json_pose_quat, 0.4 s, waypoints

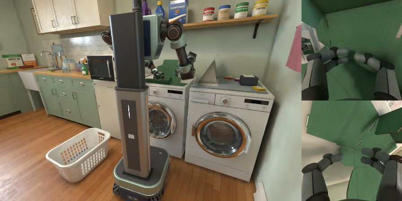R 537 -209 913, 16 46 -87, -44 82 36, 40, tips 0 -29 129, 12 28 131, -12 28 131. L 558 -14 872, -13 -64 -76, 17 74 -65, 11, tips 0 13 128, 12 -14 130, -12 -15 131. Base. Camera -889 -419 1195, 88 33 -35, 34 -94 -3
{"right": {"position": [0.537, -0.209, 0.913], "rotation": [0.129, -0.202, 0.946, 0.218], "gripper": 0.040, "thumb": [0.000, -0.029, 0.129], "index": [0.012, 0.028, 0.131], "middle": [-0.012, 0.028, 0.131]}, "left": {"position": [0.558, -0.014, 0.872], "rotation": [0.033, -0.104, -0.932, 0.346], "gripper": 0.011, "thumb": [0.000, 0.013, 0.128], "index": [0.012, -0.014, 0.130], "middle": [-0.012, -0.015, 0.131]}, "base": [0.000, 0.000, 0.000]}

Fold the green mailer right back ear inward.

{"right": {"position": [0.574, -0.217, 0.872], "rotation": [0.170, -0.398, 0.884, 0.177], "gripper": 0.039, "index": [0.012, 0.028, 0.130]}, "left": {"position": [0.556, -0.015, 0.860], "rotation": [0.040, -0.104, -0.928, 0.357], "gripper": 0.024, "thumb": [0.000, 0.026, 0.134], "index": [0.012, -0.015, 0.130]}}
